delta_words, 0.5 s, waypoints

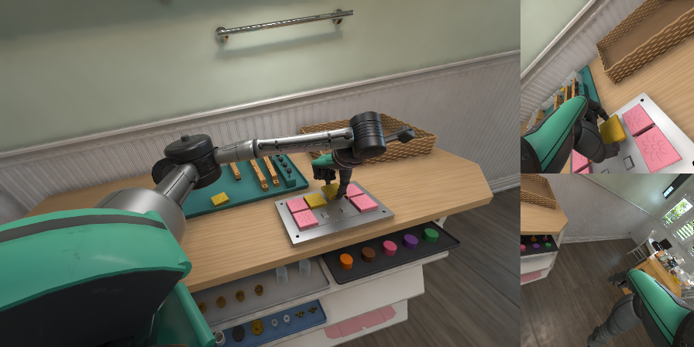R 507 106 -117, 0 100 0, 74 0 67, 96, tips 15 -12 123, 21 106 124, 4 106 125, -13 107 122, -28 104 102. L 154 342 421, -1 100 2, 22 2 -98, 28, tips 15 -17 124, 15 -75 125, 6 -45 63, -10 -43 56, -22 -42 51. Base. Head 48 25. Camera 399, -8 54 84, 99 14 0

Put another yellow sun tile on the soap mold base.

R right 0 L right 1 down 7 away 1 tipright 1 close 15t501482497i502517497m500500500r500500500l500500500 B500500500 E500500
